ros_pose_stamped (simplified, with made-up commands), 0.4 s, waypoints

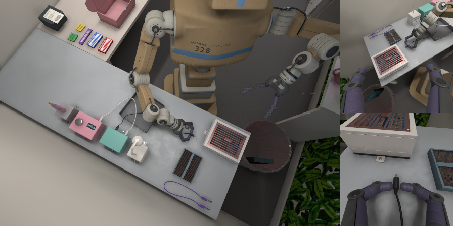R 462 -99 10, 33 69 -65, 90 -44 0, 13, tips 0 -15 129, 0 15 130. L 372 155 309, 43 -53 -73, -83 -55 -9, 126, tips 0 75 146, 0 -74 147. Base. Camera 608 -254 1087, -25 3 -97, 4 100 2
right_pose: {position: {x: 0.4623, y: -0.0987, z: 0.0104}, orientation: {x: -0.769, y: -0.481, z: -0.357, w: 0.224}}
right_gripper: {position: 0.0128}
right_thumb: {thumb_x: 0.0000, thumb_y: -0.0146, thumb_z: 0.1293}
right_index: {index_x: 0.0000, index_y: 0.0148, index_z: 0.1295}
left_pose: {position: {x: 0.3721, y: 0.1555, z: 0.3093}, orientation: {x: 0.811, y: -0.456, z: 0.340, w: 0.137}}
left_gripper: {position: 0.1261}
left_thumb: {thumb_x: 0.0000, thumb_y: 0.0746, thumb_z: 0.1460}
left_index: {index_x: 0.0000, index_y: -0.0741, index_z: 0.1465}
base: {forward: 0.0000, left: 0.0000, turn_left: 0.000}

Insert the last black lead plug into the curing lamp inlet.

right_pose: {position: {x: 0.4627, y: -0.0961, z: -0.0002}, orientation: {x: -0.769, y: -0.481, z: -0.357, w: 0.223}}
right_gripper: {position: 0.0078}
right_thumb: {thumb_x: 0.0000, thumb_y: -0.0127, thumb_z: 0.1283}
right_index: {index_x: 0.0000, index_y: 0.0103, index_z: 0.1284}
left_pose: {position: {x: 0.3723, y: 0.1547, z: 0.3093}, orientation: {x: 0.811, y: -0.457, z: 0.339, w: 0.136}}
base: {forward: 0.0001, left: 0.0008, turn_left: 0.001}
